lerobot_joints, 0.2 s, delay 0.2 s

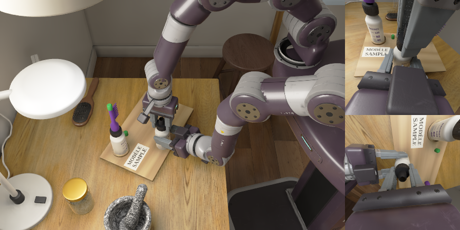R joints 0 39 30 89 1 22 122, 458 -190 878, 0 0 -100, 85 -53 0, 35. L joints -40 65 42 69 -10 -62 1, 456 -187 825, 59 -70 -40, -77 -64 0, 46. Torso joints 770. Base. Camera 557 442 1765, -12 -59 -80, -97 23 -2
{"right_j1.pos": 0.1, "right_j2.pos": 39.5, "right_j3.pos": 29.8, "right_j4.pos": 88.6, "right_j5.pos": 0.6, "right_j6.pos": 21.9, "right_j7.pos": 121.6, "right_grip.pos": 37, "left_j1.pos": -39.8, "left_j2.pos": 64.8, "left_j3.pos": 41.6, "left_j4.pos": 69.2, "left_j5.pos": -10.5, "left_j6.pos": -62.3, "left_j7.pos": 0.6, "left_grip.pos": 49, "t1.pos": 770.0, "forward.pos": 0.0, "left.pos": 0.0, "turn_left.pos": 0.0}

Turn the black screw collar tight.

{"right_j1.pos": 0.1, "right_j2.pos": 39.4, "right_j3.pos": 29.8, "right_j4.pos": 88.7, "right_j5.pos": 0.4, "right_j6.pos": 22.0, "right_j7.pos": 160.4, "right_grip.pos": 49, "left_j1.pos": -39.7, "left_j2.pos": 64.9, "left_j3.pos": 41.7, "left_j4.pos": 69.1, "left_j5.pos": -10.4, "left_j6.pos": -62.6, "left_j7.pos": 0.7, "left_grip.pos": 46, "t1.pos": 769.9, "forward.pos": 0.0, "left.pos": 0.0, "turn_left.pos": 0.0}
